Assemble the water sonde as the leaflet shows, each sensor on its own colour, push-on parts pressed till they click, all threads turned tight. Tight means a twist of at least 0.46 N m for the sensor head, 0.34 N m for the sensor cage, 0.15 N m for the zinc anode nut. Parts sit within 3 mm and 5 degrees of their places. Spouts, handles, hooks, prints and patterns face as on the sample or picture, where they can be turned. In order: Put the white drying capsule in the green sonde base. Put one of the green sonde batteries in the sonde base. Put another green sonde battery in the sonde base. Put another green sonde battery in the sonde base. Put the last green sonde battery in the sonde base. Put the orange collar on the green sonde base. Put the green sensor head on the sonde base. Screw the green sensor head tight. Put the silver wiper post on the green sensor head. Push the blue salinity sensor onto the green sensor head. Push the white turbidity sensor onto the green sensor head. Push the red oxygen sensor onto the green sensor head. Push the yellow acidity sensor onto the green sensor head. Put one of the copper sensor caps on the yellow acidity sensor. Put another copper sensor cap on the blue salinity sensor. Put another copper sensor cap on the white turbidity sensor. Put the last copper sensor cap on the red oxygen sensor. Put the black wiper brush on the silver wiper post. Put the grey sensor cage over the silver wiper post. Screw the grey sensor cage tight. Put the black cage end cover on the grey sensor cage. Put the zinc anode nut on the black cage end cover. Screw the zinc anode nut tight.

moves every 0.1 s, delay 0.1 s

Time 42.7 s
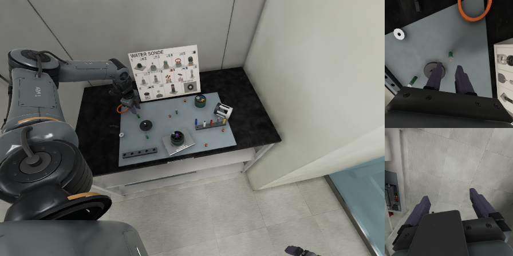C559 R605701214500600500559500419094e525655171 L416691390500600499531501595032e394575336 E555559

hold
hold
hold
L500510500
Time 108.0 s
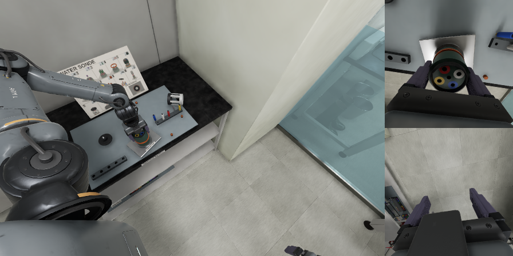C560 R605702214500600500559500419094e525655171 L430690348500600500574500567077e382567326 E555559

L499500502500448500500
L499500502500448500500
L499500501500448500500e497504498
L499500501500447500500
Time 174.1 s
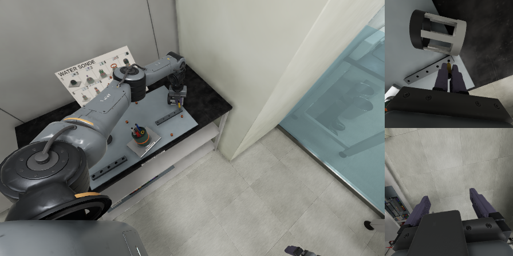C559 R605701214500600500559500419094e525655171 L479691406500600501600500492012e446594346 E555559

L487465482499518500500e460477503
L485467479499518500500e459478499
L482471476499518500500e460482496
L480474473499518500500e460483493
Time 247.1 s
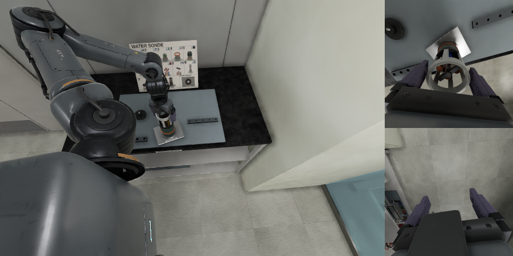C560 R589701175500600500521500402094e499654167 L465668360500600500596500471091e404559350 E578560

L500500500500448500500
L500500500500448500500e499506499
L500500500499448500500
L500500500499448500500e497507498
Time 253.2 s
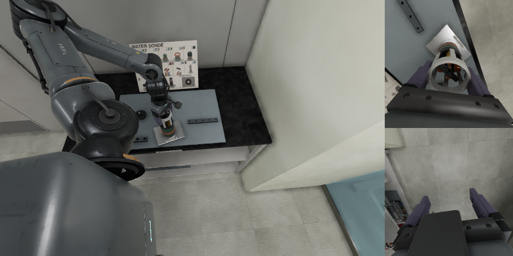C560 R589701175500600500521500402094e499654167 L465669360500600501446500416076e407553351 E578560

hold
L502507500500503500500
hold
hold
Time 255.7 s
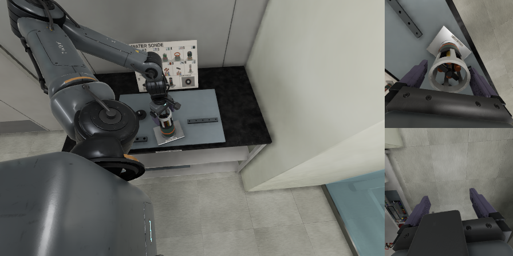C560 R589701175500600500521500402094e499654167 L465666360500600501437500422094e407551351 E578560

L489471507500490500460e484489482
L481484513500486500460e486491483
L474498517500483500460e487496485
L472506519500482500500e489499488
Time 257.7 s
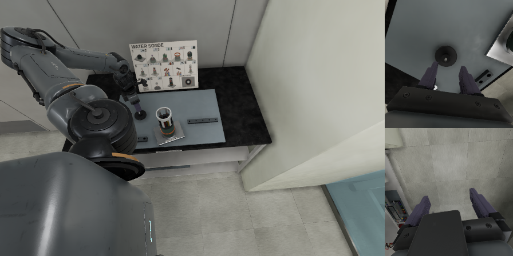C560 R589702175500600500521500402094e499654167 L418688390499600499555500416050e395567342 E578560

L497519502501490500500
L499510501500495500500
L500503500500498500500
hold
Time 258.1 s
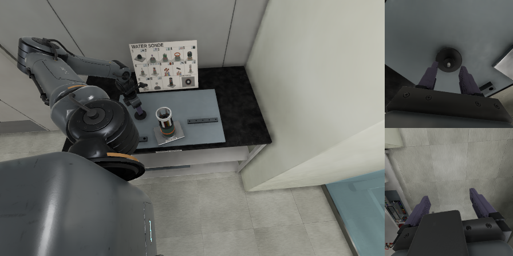C560 R589702175500600500521500402094e499654167 L417697392500600500568500426050e397573344 E578560

hold
L500508500
L500517500e503513502
L500520500
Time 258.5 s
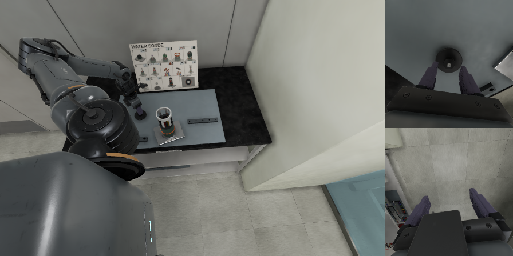C560 R589702175500600500521500402094e499654167 L417698391500600500568500427050e397574344 E578560

L500518499
L500514500
L500509500500500500460
L500505500500500500460
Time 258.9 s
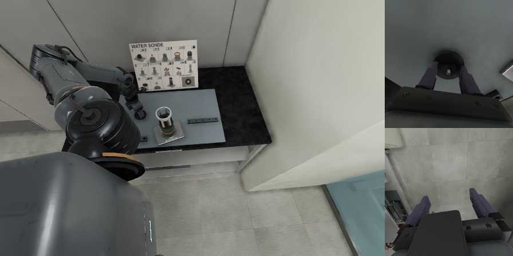C560 R589701175500600500521500402094e499654167 L417706391500600500568500427050e399579346 E578560

L500503500500500500460
L500501500500500500460
L500501499500500500466
hold
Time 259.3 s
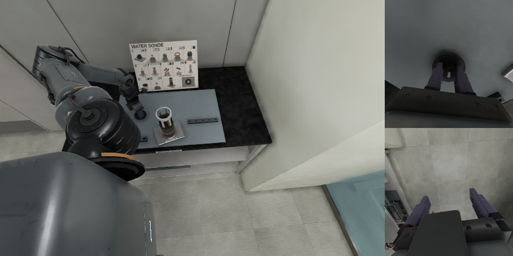C560 R589701175500600500521500402094e499654167 L417707392500600500568500427029e399580346 E578560

hold
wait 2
L500489499
L501475498
L503462497500499500500e487477489
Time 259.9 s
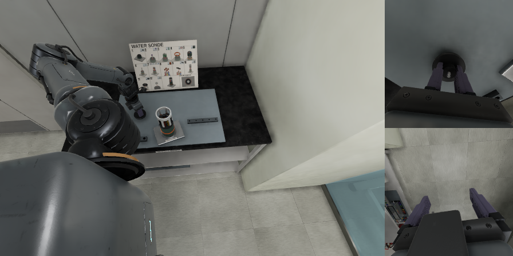C560 R589701174500600500521500402094e499654167 L417703391500600500568500427029e399579346 E578560

L508454496500498500500e485475485
L513453492
L517455489500499500500
L521457486499498500500e492479488
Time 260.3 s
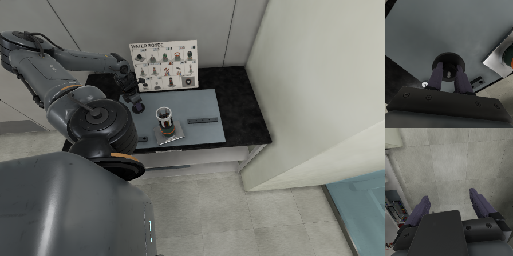C560 R589701175500600500521500402094e499654167 L421684388500600500569501428029e393567340 E578560

L524458484499498500500e494482489
L526460483500498500500e496484491
L528463482500498500500e497487493
L530465481499498500500e500489497
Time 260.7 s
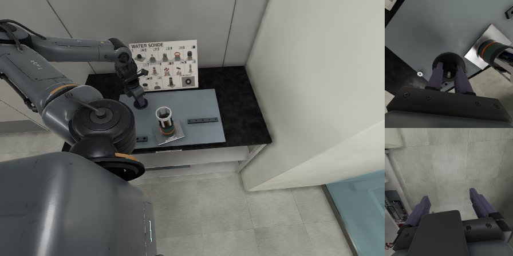C560 R589701175500600500521500402094e499655167 L432665381499600501571501430029e390559335 E578560

L531467480499498499500e501488498
L533469478e507479502
L535473477499498500500e510481507
L538477476e515484512
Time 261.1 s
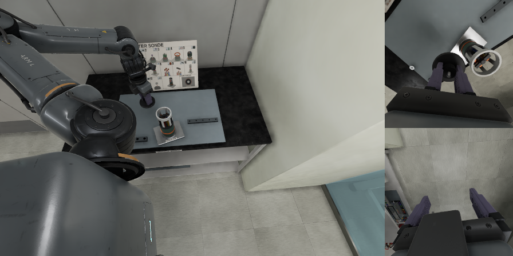C560 R589701175500600500521500402094e499654167 L446651372500600500573500432029e391552334 E578560

L538483476500498500500e518486515
L533497478
L526509482499499500500
L516515490499499499500
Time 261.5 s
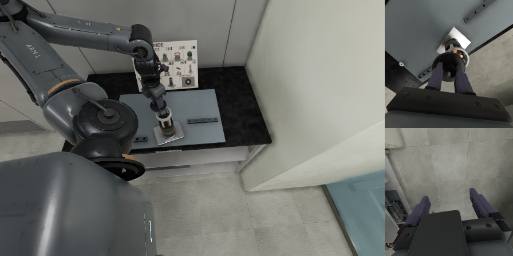C560 R589701175500600500521500402094e499654167 L462647362499600500575501434029e398547341 E578560

L506515496500499499500
L501509499
L500503500
hold
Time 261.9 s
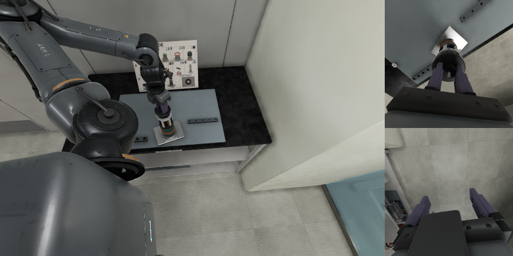C560 R589701175500600500521500402094e499654167 L464652360500600500576500435029e401549345 E578560

hold
L500504500
L501508500
L501508500
L500506500
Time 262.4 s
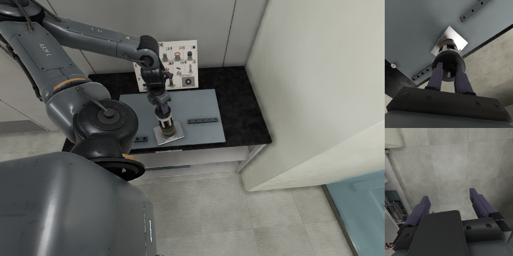C560 R589701175500600500521500402094e499654167 L465654360500600500576500435029e402550346 E578560

L499505500
L500505500
hold
hold
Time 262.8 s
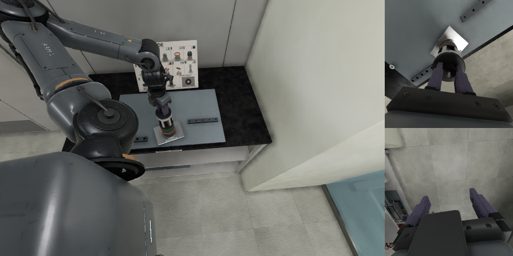C560 R589701175500600500521500402094e499654167 L465656360500600500576500435029e403550347 E578560

hold
L500502500
L500505500
L500510500
L500514500
hold
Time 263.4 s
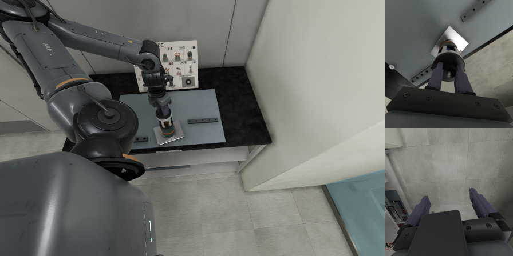C560 R589701175500600500521500402094e499654167 L465657360500600500576500434029e403550347 E578560

L500515500
hold
hold
L500507500
L500501500500500500521e499503500
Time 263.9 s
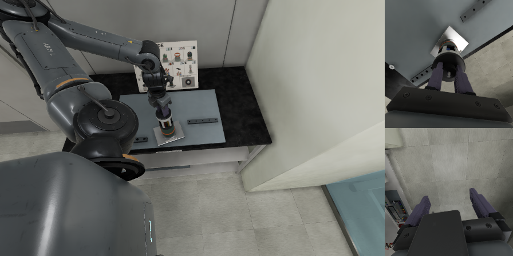C560 R589702175500600500521500402094e499654167 L465657360500600500576500434029e403550347 E578560

L500500501
hold
hold
hold
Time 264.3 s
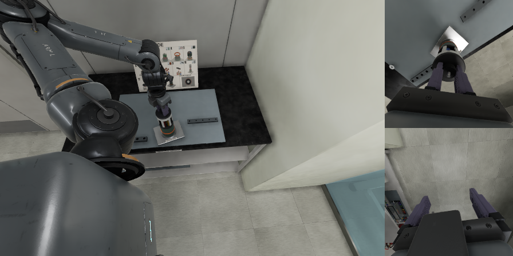C560 R589701175500600500521500402094e499654167 L465657360500600500576500434029e402551347 E578560

L500500500
L500498499
L501487500
L498476501
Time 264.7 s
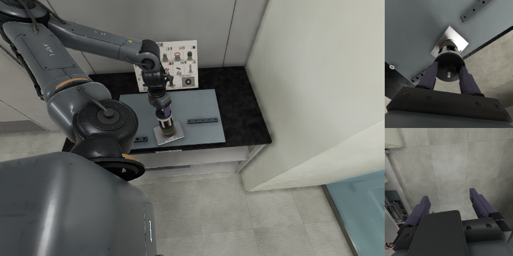C560 R589701175500600500521500402094e499654167 L465656360500600500576500434050e402551347 E578560

L486472503499499501500
L473474506498497502497e484488477
L460487509497496503500e482490475
L453502510496496503500e484493477
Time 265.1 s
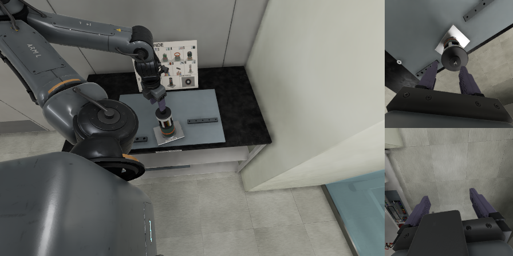C560 R589701175500600500521500402094e499654167 L459645362498600498577500436050e397546339 E578560

L451511511496497503500e488495482
L452514511497497503500e492497487
L452517511497496503500e494499491
L454520510496496503500e496502496
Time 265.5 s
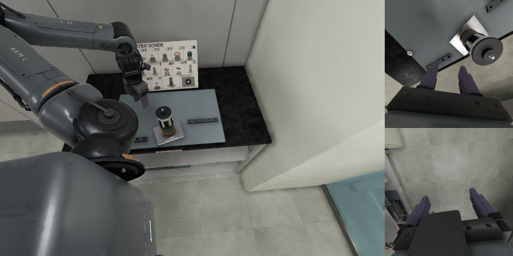C560 R589701175500600500521500402094e499654167 L437648366494600492580500440047e392543331 E578560

L455522510496497503500
L456523510497497503500
L456525510497496503500
L458527510497496503500e501515509
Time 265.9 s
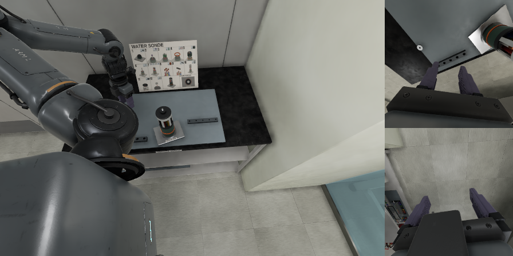C560 R589701175500600500521500402094e499654167 L417658371491599486583500445047e391545331 E578560

L460529509497496502500
L462532508496497502500
L464534508496497503500
L466537508497496503500
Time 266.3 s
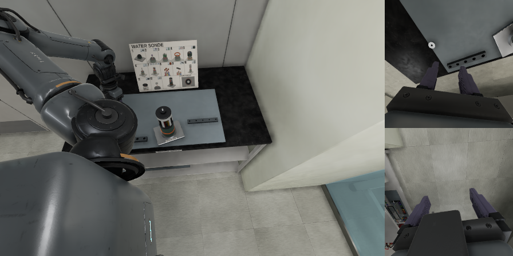C560 R589701175500600500521500402094e499654167 L399671374489597479587499450047e393552337 E578560

L470540506497496502500e511534519
L475542505496497502500e512538519
L483537504497498502500
L490530503498498502500e510533509
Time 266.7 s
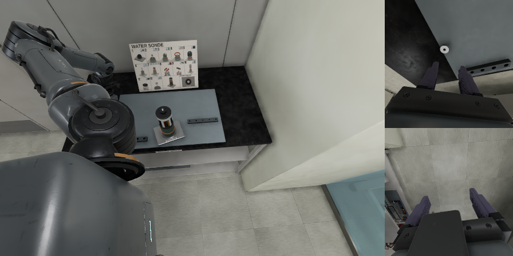C560 R589701175500600500521500402094e499654167 L385689377487595472589499455047e398567346 E578560

L494525503499498502500e501539498
L497522501499498501500e497543490
L499515498499499501500e498532492
L500507498
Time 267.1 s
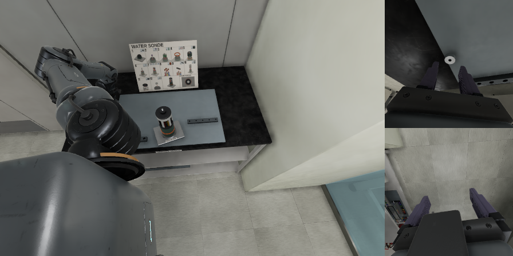C560 R589701175500600500521500402094e499654167 L381700378486594469591500458047e400584346 E578560

hold
hold
hold
L500508500
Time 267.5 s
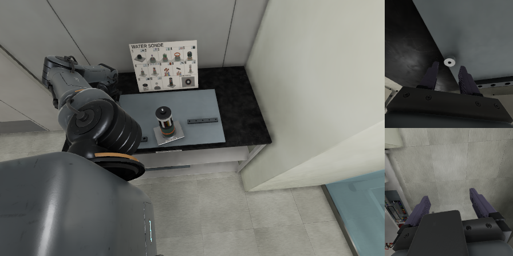C560 R589701175500600500521500402094e499654167 L381702378485594469591500458047e400588345 E578560

L500516501500499500500
L501516500
L500511499499500500460
L500506500500500500460
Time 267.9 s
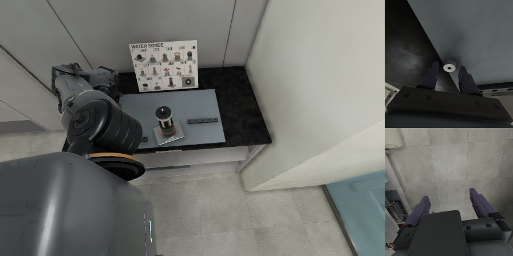C560 R589701175500600500521500402094e499654167 L381708378486594469591500459047e402595344 E578560

L500503500500500500460
L499501499500500500460
L500500500
hold
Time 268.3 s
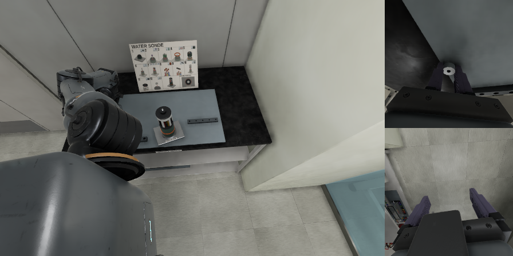C560 R589701175500600500521500402094e499654167 L381709378486594469591500459027e403598344 E578560

hold
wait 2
L500488500
L501474500500499500500
L505462500500498500500
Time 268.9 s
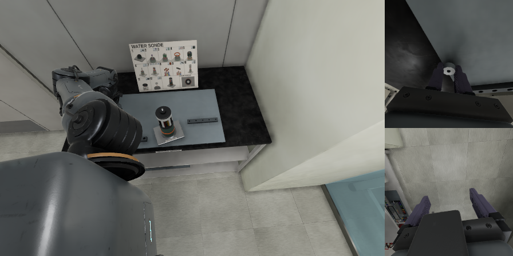C560 R589701175500600500521500402094e499654167 L381706378486594469591500459027e401596343 E578560

L511454498500498500500e482459495
L517453496500497500500e487451499
L523456494499497499500e494451500
Re500500501 L528459493499497499500e499454501
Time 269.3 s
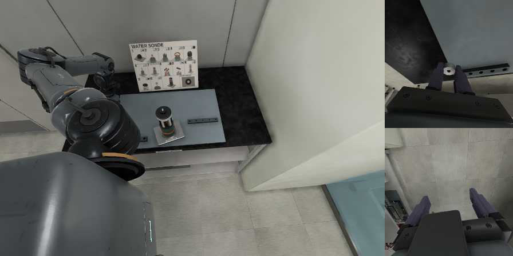C560 R589701175500600500521500402094e499654167 L387686377487594469593501462027e394578340 E578560

L532461493499496500500e503454501
L535464492499496500500e507457502
L537466491499497499500e510459502
L539468491499497499500e510465501
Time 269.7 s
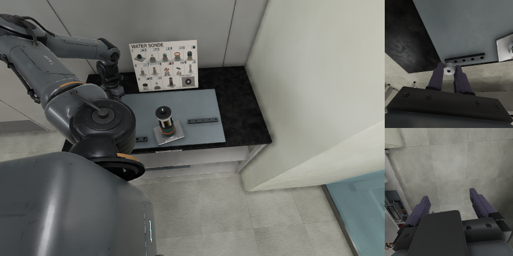C560 R589701175500600500521500402094e499654167 L404667373489594468594500467027e396554341 E578560

L540470491500497499500e510471500
L541472490500497500500e508477499
L542474490499496500500e510480501
L543476490499496499500e511483503
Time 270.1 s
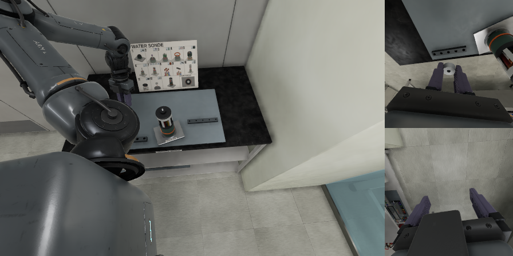C560 R589701175500600500521500402094e499654167 L422654369490594467596500472027e400542341 E578560

L545478490500497499500e513484504
L545480490500497500500e511490505
L546482490499497500500e513493508
L547485490499497500500e515493510
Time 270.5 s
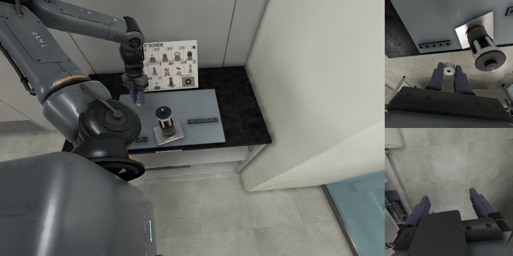C560 R589701175500600500521500402094e499654167 L440646365492594467597500476027e404538342 E578560

L547489489500497500500
L542495490500497499500
L535501492
L524507495499498500500
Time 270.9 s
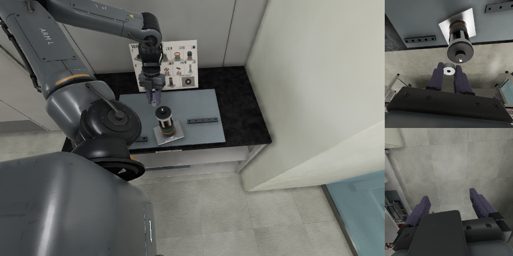C560 R589701175500600500521500402094e499654167 L459642361493594466598500480027e410538347 E578560

L514511497
L506508499
hold
hold
